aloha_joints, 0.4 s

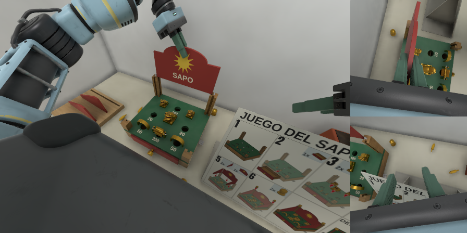R joints 111 42 -51 128 -102 101 53, 465 -145 326, 52 24 -82, 43 -90 0, 49. L joints 126 44 -78 76 -59 89 -52, 575 208 324, 0 -57 -82, -100 0 0, 7. Torso joints 409. Base. Camera 179 36 508, 55 29 -78, 47 -88 0
[2.197, 0.767, -1.356, 1.334, -1.031, 1.554, -0.902, 0.06, 1.930, 0.730, -0.887, 2.231, -1.788, 1.768, 0.920, 0.45, 0.409, 0.000, 0.000, 0.000]

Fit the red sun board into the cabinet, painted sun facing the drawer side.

[2.208, 0.781, -1.395, 1.352, -1.015, 1.525, -0.914, 0.00, 1.938, 0.727, -0.883, 2.229, -1.783, 1.773, 0.921, 0.45, 0.407, 0.000, 0.000, 0.000]
